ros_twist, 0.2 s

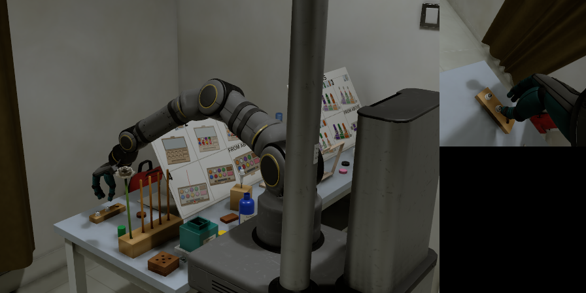R 680 -7 63, 0 0 -100, 99 17 0, 20, tips 13 23 104, 17 56 105, 4 56 105. Base. Camera -504 876 739, 61 -71 -34, -76 -65 0

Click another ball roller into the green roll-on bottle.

twist: {linear: {x: -0.004, y: -0.004, z: -0.072}, angular: {x: 0.00, y: 0.00, z: 0.00}}
gripper: {position: 0.021}
thumb: {thumb_x: 0.000, thumb_y: 0.000, thumb_z: 0.000}
index: {index_x: 0.000, index_y: 0.000, index_z: 0.000}
middle: {middle_x: 0.000, middle_y: 0.000, middle_z: 0.000}
cmd_vel: {linear: {x: 0.000, y: 0.000}, angular: {z: 0.00}}
